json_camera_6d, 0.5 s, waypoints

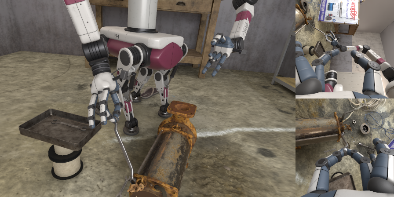R -107 62 602, 28 96 -9, -45 5 -89, 0, tips 0 -6 142, 23 77 145, 0 5 145, -23 77 145. L 263 -200 767, -69 26 -68, 7 -91 -42, 30, tips 0 25 145, 23 -102 129, 0 -23 147, -23 -103 129. Camera 660, 7 -91 -41
{"right": {"position": [-0.107, 0.062, 0.602], "rotation": [0.849, -0.286, -0.445, -0.450, 0.050, -0.892], "gripper": 0.000, "thumb": [0.000, -0.006, 0.142], "index": [0.023, 0.077, 0.145], "middle": [0.000, 0.005, 0.145], "ring": [-0.023, 0.077, 0.145]}, "left": {"position": [0.263, -0.200, 0.767], "rotation": [0.722, 0.334, -0.606, 0.069, -0.906, -0.417], "gripper": 0.030, "thumb": [0.000, 0.025, 0.145], "index": [0.023, -0.102, 0.129], "middle": [0.000, -0.023, 0.147], "ring": [-0.023, -0.103, 0.129]}}

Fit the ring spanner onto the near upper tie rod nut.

{"right": {"position": [-0.113, 0.067, 0.586], "rotation": [0.846, -0.294, -0.444, -0.415, 0.160, -0.896], "gripper": 0.000, "thumb": [0.000, 0.016, 0.129], "index": [0.023, 0.078, 0.145], "middle": [0.000, -0.037, 0.108], "ring": [-0.023, 0.078, 0.145]}, "left": {"position": [0.263, -0.200, 0.767], "rotation": [0.722, 0.334, -0.606, 0.069, -0.906, -0.417], "gripper": 0.030, "thumb": [0.000, 0.025, 0.145], "index": [0.023, -0.102, 0.129], "middle": [0.000, -0.022, 0.146], "ring": [-0.023, -0.102, 0.129]}}
